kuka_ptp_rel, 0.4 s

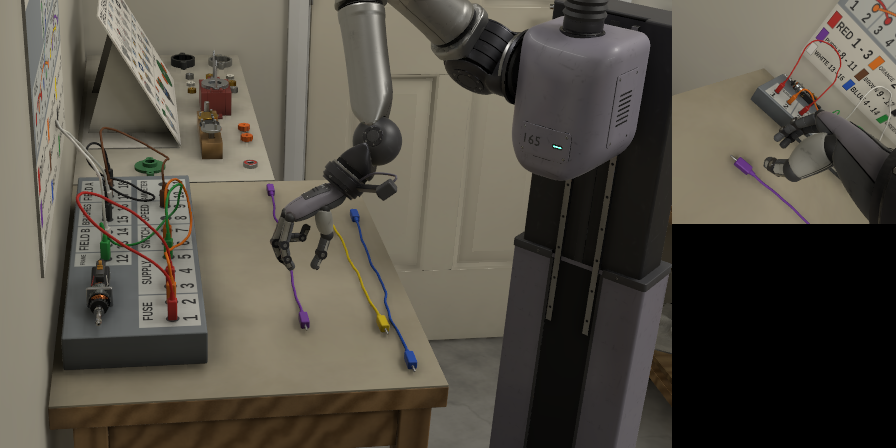R joints 138 23 20 123 58 49 -33, 505 -158 975, 19 11 -98, 77 -63 8, 23, tips 13 21 104, 20 57 105, 6 57 105, -8 34 55. Torso joints 816. Base. Camera 1588 753 1700, -71 -56 -42, -64 77 5

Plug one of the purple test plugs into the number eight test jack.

PTP_REL {A1 -5.79, A2 0.28, A3 0.76, A4 -1.81, A5 -4.94, A6 1.25, A7 4.08}
GRIP(23.4)
